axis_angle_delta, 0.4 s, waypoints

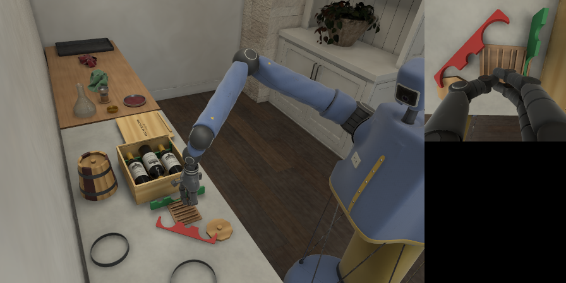R 838 -87 91, 5 -2 -100, 35 -94 3, 0, tips 0 -4 173, 15 4 176, -15 4 174. Base. Camera 887 858 1101, -12 -80 -59, -99 11 5

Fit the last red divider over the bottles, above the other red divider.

position: -0.2 1.4 -0.2; rotation: 0.02 0.02 -1.00 6.1; gripper: 4.3; thumb: 0.0 -3.1 0.4; index: 0.0 3.5 0.3; middle: 0.0 3.3 0.5
base: 0.0 0.0 0.0
